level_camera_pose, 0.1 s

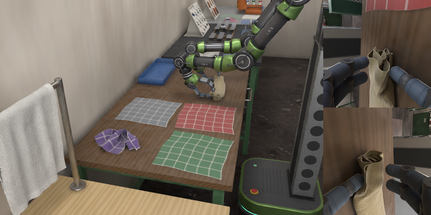R 320 702 1821, 84 48 -26, 46 -88 -13, 28, tips 0 -25 146, 12 20 146, -12 19 147. L 250 702 1586, 84 48 -25, -46 88 14, 28, tips 0 25 146, 12 -19 147, -12 -19 146. Base. Camera 1585, -1 45 89, 100 3 0
R580675705584548474546412487028t500500500i500500500m500500500 L562675647584548475454588514028t500500500i500500500m500500500 B500500500

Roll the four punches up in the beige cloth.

R580675706584549475547413486024t500504499i500501500 L562675647584549475453587514022t500495499
